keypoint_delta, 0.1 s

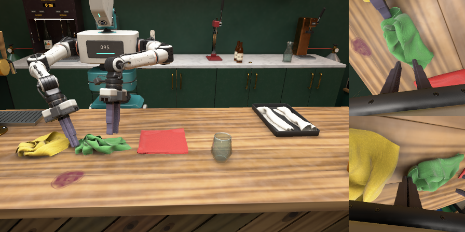R -396 518 894, 38 87 -32, 92 -39 4, 2. L -242 465 905, -5 95 -32, 30 32 90, 31. Base. Camera 1463, 0 40 91, 100 -1 0

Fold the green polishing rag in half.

R500500500504498500495501500 L495502496493499503507504507 B500500500
